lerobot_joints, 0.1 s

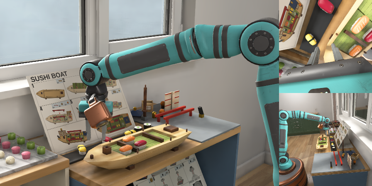R joints -26 12 98 0 70 -115, 689 301 82, 0 0 -100, -64 -77 0, 40. Camera -448 1062 596, 74 -62 -25, -64 -77 2
{"j1.pos": -25.6, "j2.pos": 11.6, "j3.pos": 98.3, "j4.pos": -0.1, "j5.pos": 70.2, "j6.pos": -114.6, "grip.pos": 36}

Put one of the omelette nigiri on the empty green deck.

{"j1.pos": -25.7, "j2.pos": 16.2, "j3.pos": 93.6, "j4.pos": -0.3, "j5.pos": 69.8, "j6.pos": -132.4, "grip.pos": 36}
